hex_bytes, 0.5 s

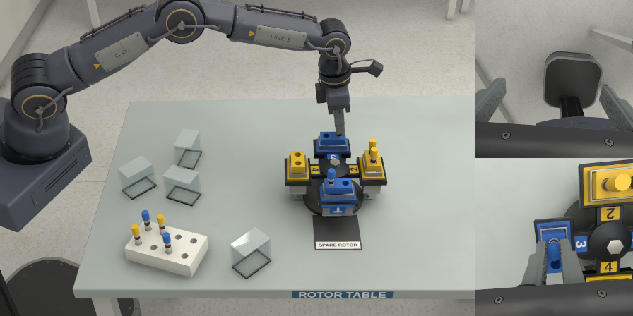R 188 870 1156, 12 99 -1, -4 -1 -100, 15. L -625 652 1615, 0 100 0, 89 0 -46, 110. Base. Camera 1015, -3 64 77, 100 5 0

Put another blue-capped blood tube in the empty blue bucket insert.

7FA7FB801800800800BB3800800800800800800000800800800
